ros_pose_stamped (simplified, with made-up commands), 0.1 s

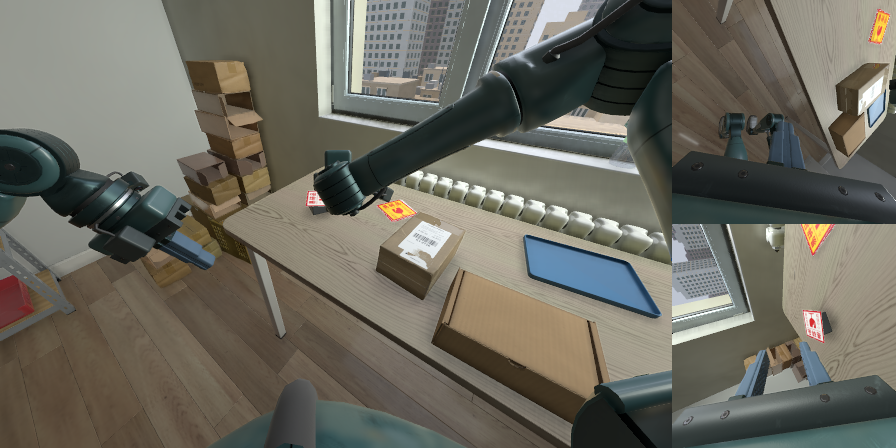R 586 -80 216, 92 -11 -37, -37 4 -93, 43. L 394 164 179, 7 -51 -86, 0 -86 51, 0. Base. Head -8 38. Camera 115 -11 448, 78 -11 -61, -14 -99 0
right_pose: {position: {x: 0.5859, y: -0.0800, z: 0.2156}, orientation: {x: -0.550, y: 0.618, z: -0.419, w: 0.373}}
right_gripper: {position: 0.0431}
left_pose: {position: {x: 0.3937, y: 0.1639, z: 0.1791}, orientation: {x: 0.964, y: 0.008, z: 0.035, w: 0.265}}
left_gripper: {position: 0.0000}
base: {forward: 0.0000, left: 0.0000, turn_left: 0.000}
head: {pan: -0.142, tilt: 0.659}

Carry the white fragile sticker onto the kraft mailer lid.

right_pose: {position: {x: 0.5856, y: -0.0808, z: 0.2157}, orientation: {x: -0.550, y: 0.618, z: -0.419, w: 0.374}}
left_pose: {position: {x: 0.3934, y: 0.1632, z: 0.1793}, orientation: {x: 0.964, y: 0.008, z: 0.036, w: 0.264}}
left_gripper: {position: 0.0004}
base: {forward: 0.0017, left: 0.0019, turn_left: 0.013}
